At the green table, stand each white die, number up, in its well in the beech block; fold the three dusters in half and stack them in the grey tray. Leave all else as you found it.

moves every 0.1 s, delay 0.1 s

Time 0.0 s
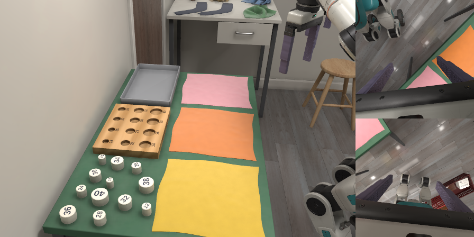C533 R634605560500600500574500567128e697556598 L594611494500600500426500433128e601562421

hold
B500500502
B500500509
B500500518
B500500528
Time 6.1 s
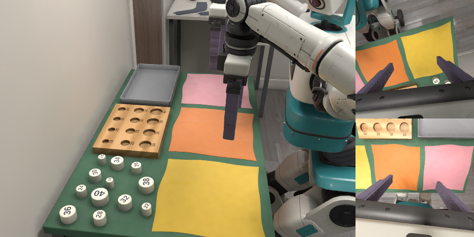C533 R533605495500600500529500596128e567556559 L533611417500600500471500404128e575561358

R500500499
L501500499
hold
hold
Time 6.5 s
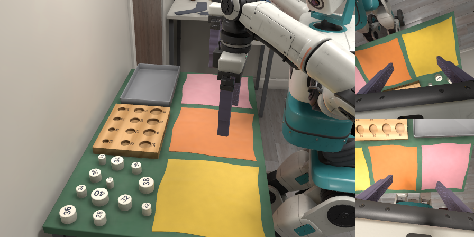C533 R533605496500600500530500595128e568556560 L532611418500600500470500405128e574562359

hold
hold
L499500499500499500500
L498500498500496501500
L497501497501492501500
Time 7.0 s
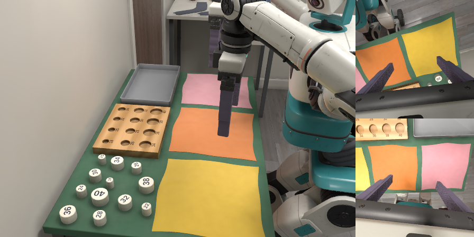C533 R533605496500600500530500595128e568556560 L532611418499600500473500404128e574562358

L495501495502488501500
L492502493502484502500e505505496
L491502491502481502500e506506495
L490503490503478502500e506509494
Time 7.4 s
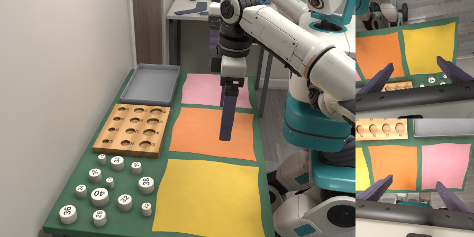C533 R533605496500600500530500595128e568556560 L529611415497600503496503400128e576565356

L489504489504474502500e506512493
L487505488505471502500e506513493
L486505487505469502500
L486507487505467501500
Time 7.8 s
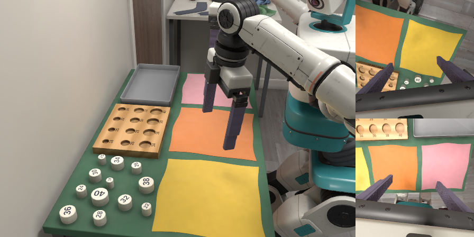C533 R533605496500600500530500595128e568556560 L523613410491599508538511408128e578571353

L485509487506466501500
L483510487507464500500e501520493
L483511488508463499500e498520495
L483512490508463499500e498520496
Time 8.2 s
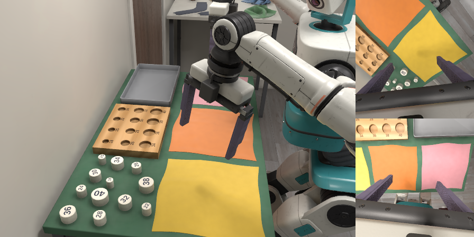C533 R533605496500600500530500595128e568556560 L516618404486598513580519443128e579579351

L482513492507463499500e497520496
L481513493508462498500e493519498
L481514495508463497500e491518499
L481514498508464497500e490517500
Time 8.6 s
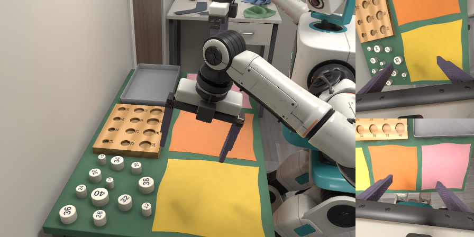C533 R533605496500600500530500595128e568556560 L508624401481597516598519498128e576587350

L481513500507464498500e488516501
L481512500507465498500e488514501
L481511502507467498500e488510502
L481510503506469498500e487508504
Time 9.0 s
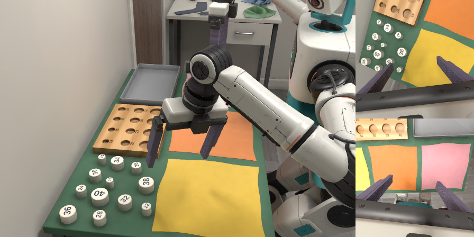C533 R533605496500600500530500595128e568556560 L499629401477596515585513551128e571593350

L481509503505470499500
L482507503505472499500
L483505504505474500500
Re500500500 L484504504504476500500e489501505
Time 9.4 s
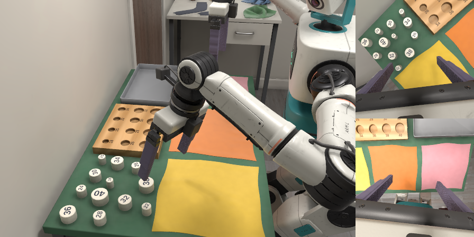C533 R533605496500600500530500595128e568556560 L491632403472595512556506583128e565597352

L485503503503478500500e490499505
L485501503503479501500e490499506
L488502503503482501500e492499505
L490501502502485502500e494498503
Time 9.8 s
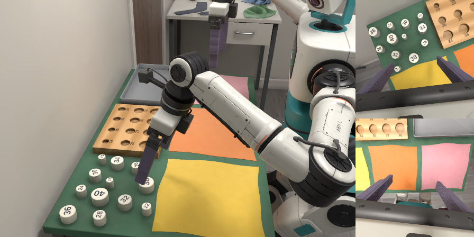C533 R533605496500600500530500595128e568556560 L485633404469595507528502596128e560596355

Re501499501 L491500501501488502500e495497503
L494500501501491501500
L495499500501494501500
L497500500501497500500
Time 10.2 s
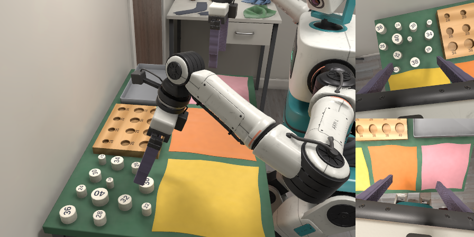C533 R533605496500600500530500595128e568556560 L482633404466594504514501599128e558595356

hold
L500500501500500500500
hold
hold
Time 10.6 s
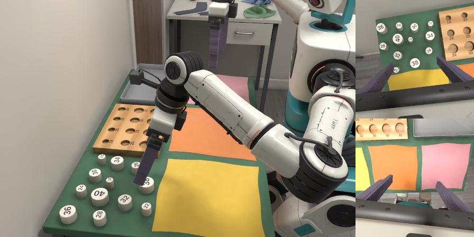C533 R533605496500600500530500595128e568556560 L482633405466594504513500599128e558595356

R500500501500501500460 L500500500500500500460
R500501503500502500460 L500500499500500500460
R501501505500503500460 L500500499500500500460
R501502507500504500500
R502502510499505500500 L500500500500500500460
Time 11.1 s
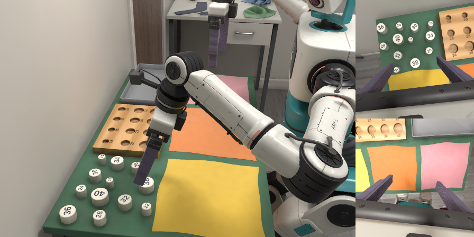C533 R533606497500600500533500594128e568556562 L482633404466594504513500599107e558595356

R502503512499507499500 L499500499500500500460
R502503514499508499500 L499500499500500500471
R502503516500509499500 L500501499
R503504518500510500460 L500502499
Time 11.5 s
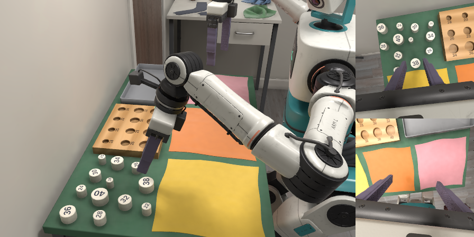C533 R534607503500600499543501590109e570557568 L481633404466594504513500599048e558595356

R503505519500511500460 L499503500
R503505521499512499462 L499503500
R503504522499512499500 L500504499
R504505523500513499500 L500505499
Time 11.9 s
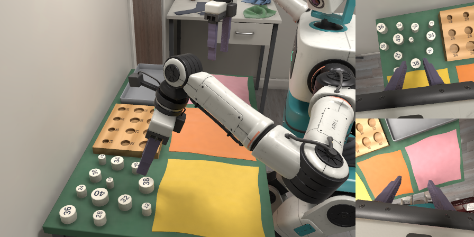C533 R535609512501600497558502581056e574558577 L481635404466594504513500599048e559596355

R504505523500514499500 L500505499
R503505524499514499500 L500506499
R503505526499514499500 L500507500
R504506526499515499500 L500507500
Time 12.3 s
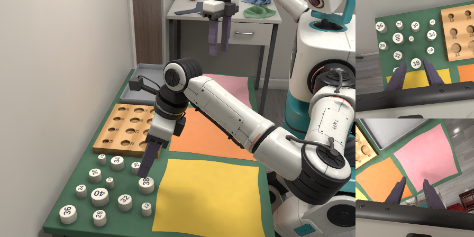C533 R537611522501600496574502567050e580561586 L481637403466594504513500599048e560596355

R504506526500515500500e517503518 L500507500
R504506526500515500500e518502517 L500507500
R504505525499515499500 L500508500
R504505526499514499500 L499508500
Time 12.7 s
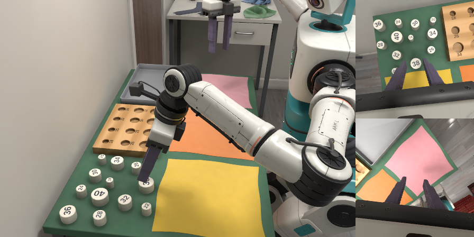C533 R539614534500600495588502548050e587563594 L481640403466594504513500599048e560597355

R504505526499514499500 L500508500
R504506525500514499500 L500508500
R503506524500514499500 L500508500
R503505523500513499500 L500508500
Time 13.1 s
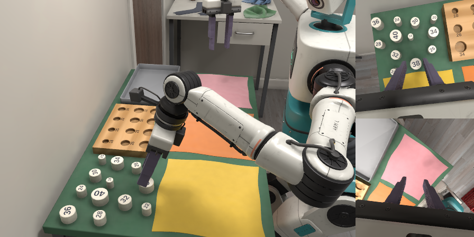C533 R540616545500600493596501528050e594566601 L481644404466594504513500599048e561597354

R503505522499513499500 L500507500
R503505521499512500500 L500507500
R503504520500511500500e515503508 L500506500
R503504518500510499500e513501506 L500506499
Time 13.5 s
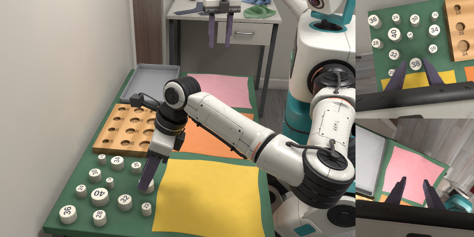C533 R542618555500600492600501509050e601569605 L481647404467594504513500599048e561597354

R502503516500510499500 L500506499
R502503515500509500500 L500505500
R502503513500507500500 L500505500
R502502511500506500500 L500504500
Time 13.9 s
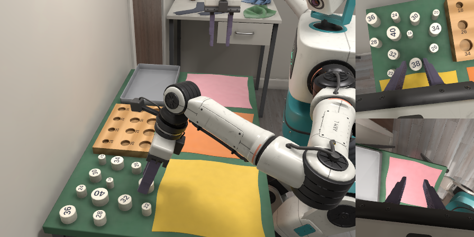C533 R543620562499600491600500494050e605570608 L481650403466594504513500599048e562598354

R501502509500505500500 L500503500
R501501506500503500500
R501501503500502500500 L500501500
R500500501
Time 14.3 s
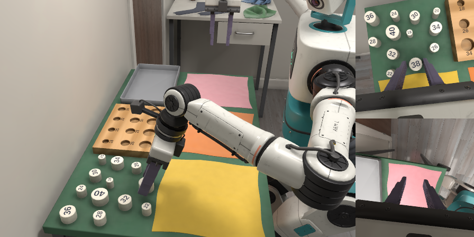C533 R543621565499600491599500488050e607571609 L481651403466594504513500599048e562598354

hold
hold
hold
L500500500500500500485
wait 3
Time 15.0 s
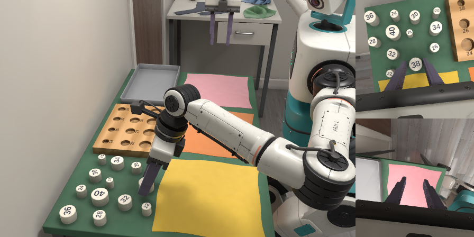C533 R543621565498600491599500488050e607571609 L481651403466594504513500599042e562598354

hold
hold
L500498500
L500494500
L500489501
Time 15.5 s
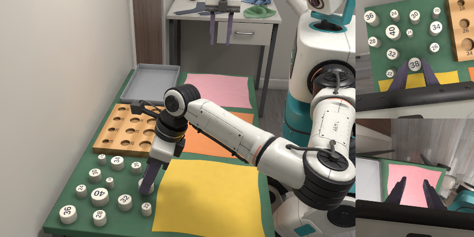C533 R543621565498600491599500488050e607571609 L481650403466594504513500599037e562598354

L500484501
L500481501
L500480503
L500483509
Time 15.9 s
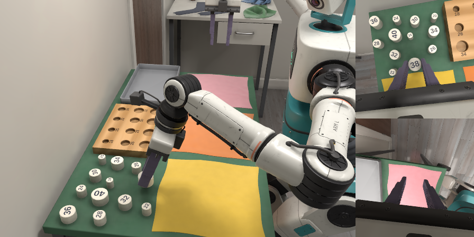C533 R543621565499600491599500488050e607571609 L481643404466594504513500599037e560597355

Re500500500 L500488516e489496506
L500493522
L500496528
L500500534
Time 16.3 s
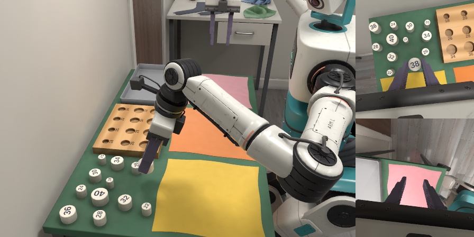C533 R543621565499600491599500488050e607571609 L481638412466594504513500599037e554596358

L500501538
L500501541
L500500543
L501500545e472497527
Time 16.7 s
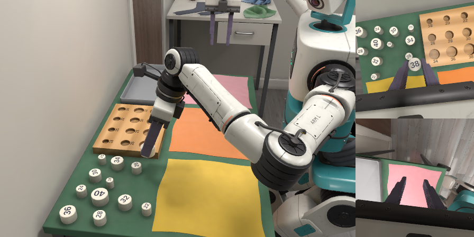C533 R543621565499600491599500488050e607571609 L481639429466594504513500599037e542596367

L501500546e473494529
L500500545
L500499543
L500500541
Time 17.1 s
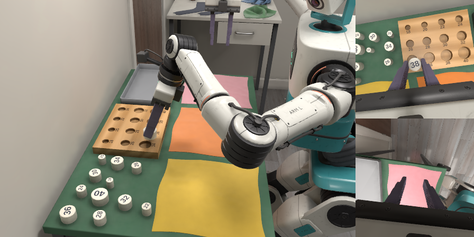C533 R543621565499600491599500488050e607571609 L481639449467594504513500599033e530594381

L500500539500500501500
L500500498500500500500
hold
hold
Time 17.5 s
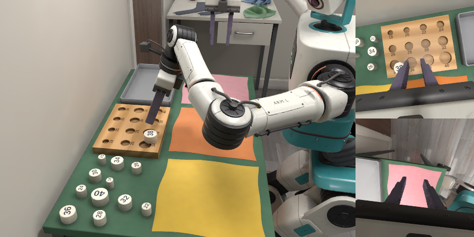C533 R543621566499600491599500488050e607571609 L481639455467594503512501599033e528594384

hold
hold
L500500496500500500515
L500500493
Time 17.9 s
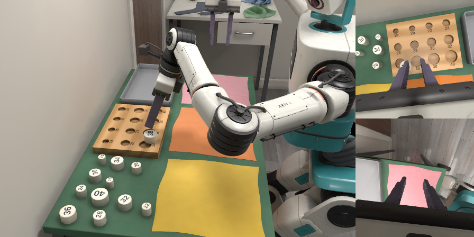C533 R543621565498600491599500488050e607571609 L481639455467594504513500599033e528594384

L500500490
L500500486
L500502485
L500504487500500501500
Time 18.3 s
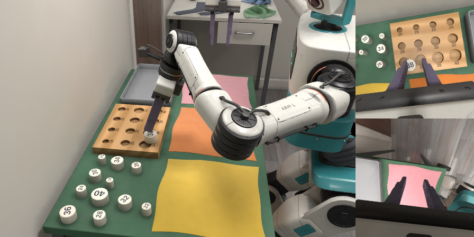C533 R543621565498600491599500488050e607571609 L481639450467594504513500599048e531595379

L500506492
L500508496
L500511499
L500512500
